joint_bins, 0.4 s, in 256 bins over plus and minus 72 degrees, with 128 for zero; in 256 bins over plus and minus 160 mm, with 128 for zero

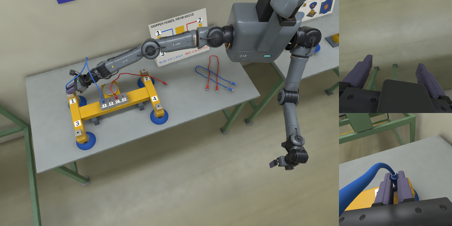R joints 47 85 -100 25 -10 0 -37, 199 -1085 167, 17 -85 -50, -98 -19 0, 14. L joints 35 -4 -6 64 2 -99 5, 618 178 4, 0 0 -100, 0 -100 0, 94. Torso joints 401. Base. Camera 911 -497 1335, -43 1 -90, 1 100 1

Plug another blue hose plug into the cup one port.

128 129 128 130 128 127 128 77 128 128 128 128 128 128 128 255 128 128 128 128
